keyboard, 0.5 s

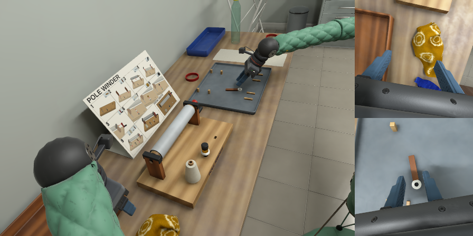R 218 672 1058, -56 82 11, 20 0 98, 34. L -208 474 308, 2 96 28, 87 12 -47, 82. Base. Camera 732, -9 63 77, 99 13 0

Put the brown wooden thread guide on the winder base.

R> a9 f28 w2
